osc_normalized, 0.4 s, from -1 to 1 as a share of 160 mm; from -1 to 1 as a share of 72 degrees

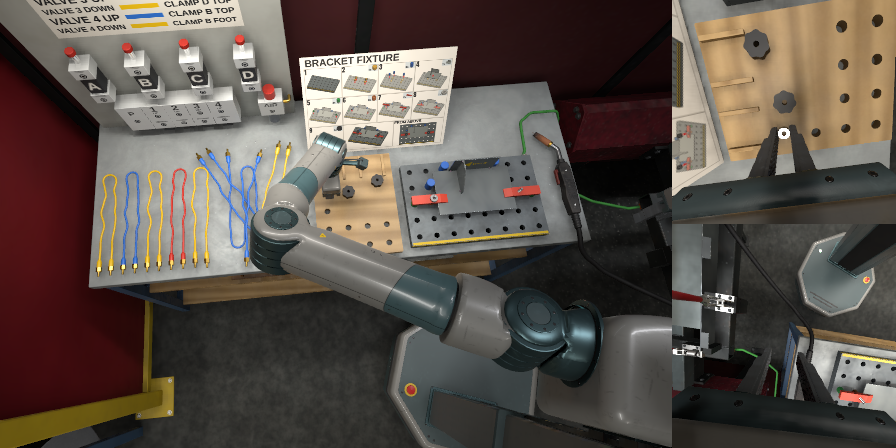R 486 -182 161, 0 0 -100, -34 94 0, 46. L 412 644 14, 0 0 -100, -94 -33 0, 21. Base. Camera -40 532 1199, 29 6 -96, 24 -97 2

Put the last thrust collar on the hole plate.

[0.000, 0.000, 0.000, 0.000, 0.000, 0.000, 0.28, 0.002, -0.002, 0.084, 0.000, 0.000, 0.000, 0.99, 0.000, 0.000, 0.000]
